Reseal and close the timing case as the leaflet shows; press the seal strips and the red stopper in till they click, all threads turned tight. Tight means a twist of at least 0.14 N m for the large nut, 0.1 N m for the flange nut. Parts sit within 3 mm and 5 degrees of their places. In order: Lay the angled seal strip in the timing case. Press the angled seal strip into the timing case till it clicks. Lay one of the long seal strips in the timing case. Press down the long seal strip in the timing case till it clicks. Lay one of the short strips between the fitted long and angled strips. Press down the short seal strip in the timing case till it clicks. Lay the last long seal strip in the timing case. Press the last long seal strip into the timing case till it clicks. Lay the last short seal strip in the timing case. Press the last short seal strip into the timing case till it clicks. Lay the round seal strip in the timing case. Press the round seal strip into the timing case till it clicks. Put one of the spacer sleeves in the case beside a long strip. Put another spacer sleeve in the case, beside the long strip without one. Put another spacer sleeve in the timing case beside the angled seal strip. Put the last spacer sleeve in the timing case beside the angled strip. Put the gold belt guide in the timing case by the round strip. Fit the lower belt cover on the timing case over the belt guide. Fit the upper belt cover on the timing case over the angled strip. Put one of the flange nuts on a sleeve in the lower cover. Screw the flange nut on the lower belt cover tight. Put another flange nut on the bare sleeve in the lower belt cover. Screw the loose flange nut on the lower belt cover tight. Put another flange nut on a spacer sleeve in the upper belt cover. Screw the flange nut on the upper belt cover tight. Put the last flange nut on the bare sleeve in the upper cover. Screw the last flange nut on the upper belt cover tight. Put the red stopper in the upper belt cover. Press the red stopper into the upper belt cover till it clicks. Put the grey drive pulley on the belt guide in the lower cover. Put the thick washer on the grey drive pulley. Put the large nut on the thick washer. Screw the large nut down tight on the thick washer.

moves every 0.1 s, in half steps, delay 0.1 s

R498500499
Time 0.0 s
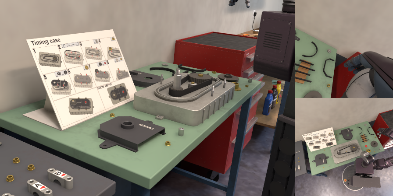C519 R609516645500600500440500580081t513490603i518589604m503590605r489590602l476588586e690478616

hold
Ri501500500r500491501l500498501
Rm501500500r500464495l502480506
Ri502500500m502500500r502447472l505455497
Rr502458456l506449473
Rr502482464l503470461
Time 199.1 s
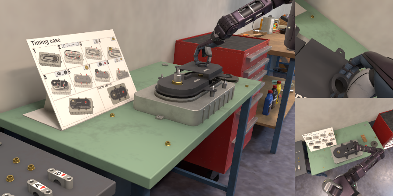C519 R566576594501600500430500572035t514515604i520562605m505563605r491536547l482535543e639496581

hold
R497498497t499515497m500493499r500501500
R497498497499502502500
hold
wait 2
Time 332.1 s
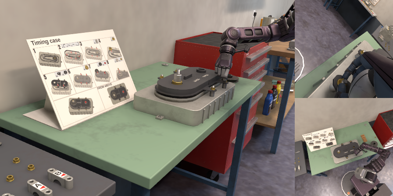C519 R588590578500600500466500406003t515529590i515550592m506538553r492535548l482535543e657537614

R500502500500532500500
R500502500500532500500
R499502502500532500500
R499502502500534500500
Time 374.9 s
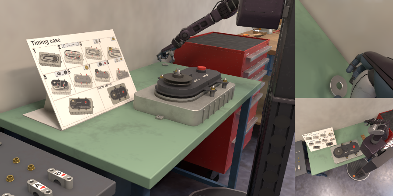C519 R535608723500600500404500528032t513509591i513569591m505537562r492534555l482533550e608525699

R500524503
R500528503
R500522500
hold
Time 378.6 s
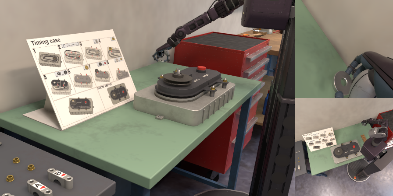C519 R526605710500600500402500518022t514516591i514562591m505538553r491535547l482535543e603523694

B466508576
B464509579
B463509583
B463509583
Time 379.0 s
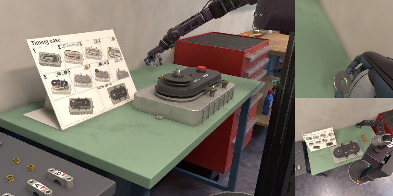C519 R515605680500600500400500497022t514516591i514562591m505538553r491535547l482535543e593523680

B463509583
B464509579
B466508574
B469508568
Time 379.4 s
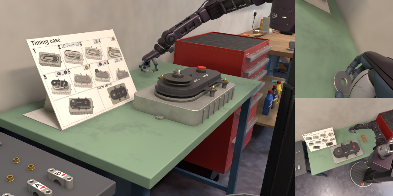C519 R509605645500600500404500474022t514516591i514562591m505538553r491535547l482535543e585523663

B473507561
B477506551
B482505540
B487504528
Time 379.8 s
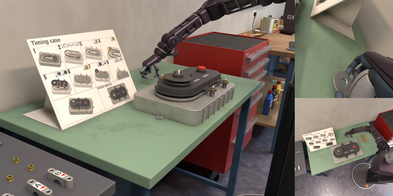C519 R511605618500600500410500457022t514516591i514562591m505538553r491535547l482535543e582523649

B493502517
hold
hold
hold
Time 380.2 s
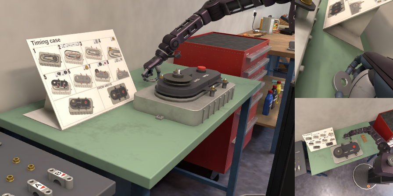C519 R513605610500600500412500452022t514516591i514562591m505538553r491535547l482535543e582523645

hold
hold
R508468491
R509440479
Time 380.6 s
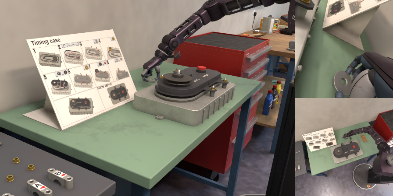C519 R512605610500600500412500452022t514516591i514562591m505538553r491535547l482535543e582523645

R516414459
R525410435
R532412415
R534422403
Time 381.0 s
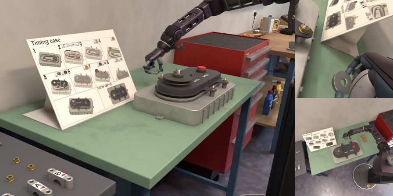C519 R515592604500600500412500452022t514515591i514562591m505538553r491535547l482535543e583517650

R536432397
R539442394
R540448390
R538454389
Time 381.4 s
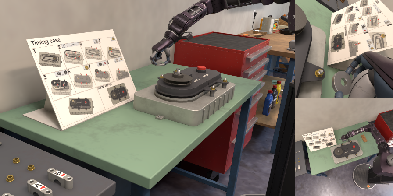C519 R521579585500600500412500452022t514515591i514562591m505538553r491535547l482535543e581515648

R539460387e468514445
R541464386t499507498r500501499e466514435
R542472384500502500500e466518425
R540480390e470520420
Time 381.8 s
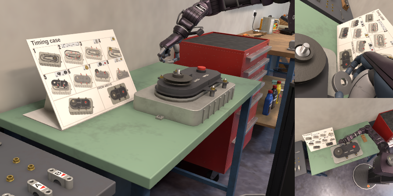C519 R528571564500600500412500452022t513516591i514562591m505538553r491536547l482535543e575518638

R534494409
R525506432
R515510466
R509504486
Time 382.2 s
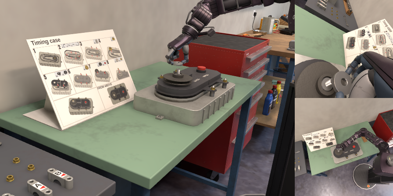C519 R534569547500600500412500453022t512516591i514562591m505538553r491536547l482535542e570522624

hold
R503498500
hold
hold
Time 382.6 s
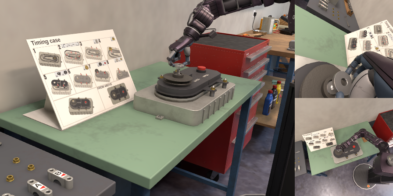C519 R535570545500600500412500453022t512516591i514562591m505538553r491536547l482535542e570523623

hold
R500500500
hold
hold
R503498500
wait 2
R503500500497500500500
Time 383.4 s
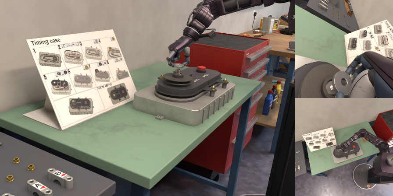C519 R535570545500600500412500453022t512516591i514562591m505538553r491536547l482535542e570523623

R504504498496500499500
R506508499493500499500t501507498i501492498
R506510499
R503510500
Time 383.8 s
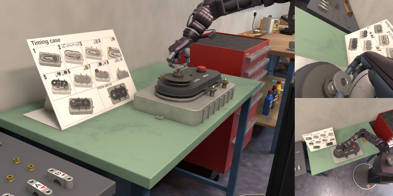C519 R535572545501600497412499453022t513516590i514562591m505538553r491536547l482535542e571524624

R501510498
R501512498
R503512500
R503510500
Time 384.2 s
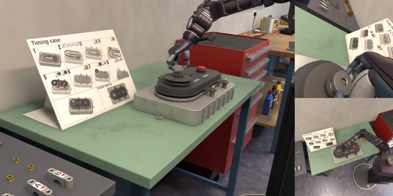C519 R535574545501600496412499453022t513516590i514562591m505538553r491536547l482535542e571525624

R504510498
R504510498
R503512500
R503508500
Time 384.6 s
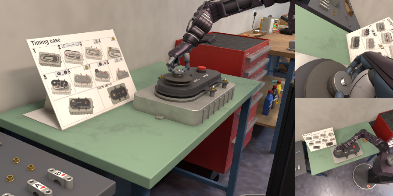C519 R535576545501600496412499453022t513516590i514562591m505538553r491536547l482535542e572526624

R503504500
hold
hold
R501502498t501504499i501496499
R503498500t500500501i500499500
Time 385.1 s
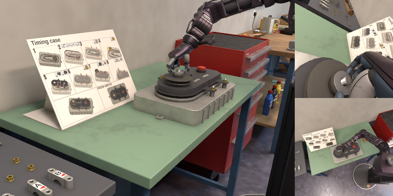C519 R535577545501600496412499453022t513516590i514562591m505538553r491536547l482535542e572526624

R505476507t500498500i500502500
R512452520500502500500t499496500i499504500
R526448553t498495500i499505500m500499502r500500501l500500501
R543466586502504501500t499496500m500500505r500497503l500499504
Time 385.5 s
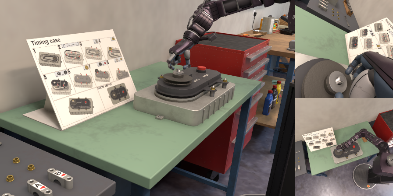C519 R536572548501600496411499454027t513513591i513566592m505538553r491536547l482535542e572525626

R553488609503506500500t501498500i500502500m500500505r500498505
R553500614m500500505r500499503
R553508614501506498500m500499504r500500502l501498503
R554512613500506500500m500499503r500500502l501499503
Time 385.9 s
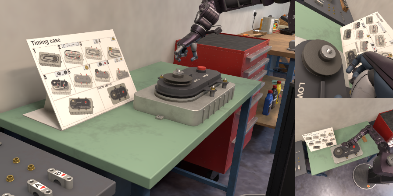C519 R545569568500600497410499456031t513510591i513569592m505537559r492534551l482534546e578519643

R553514612500506500500m500500502l501500503
R553516612501504498500r500500502l500500501
R553518612501504498500r500500502l500500501
R553520612501506498500
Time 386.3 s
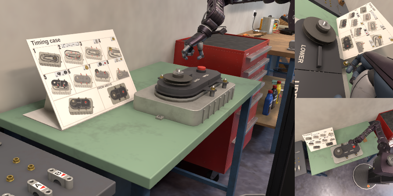C519 R554572589500600497409499460030t513510591i513569592m505537562r492534554l482533549e591508660

R551520610503506500500r500500502
R551522610503506500500r500500501e562422538
R550524612e559430529
R550524612500506500500
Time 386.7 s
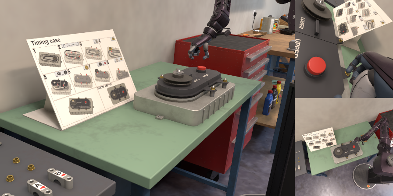C519 R564576610500600498407499463030t513510591i513569592m505537562r492534555l482533550e602492669

R550526612500506500500
R551526610501506498500
R550528609503504500500
R548528611503506500500
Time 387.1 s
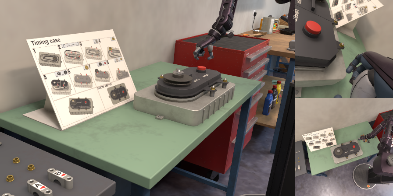C519 R573581632500600498406499466030t513510591i513569592m505537562r492534555l482533550e613483673

R550528609
R550530612501506498500
R551532610
R550532609503506500500
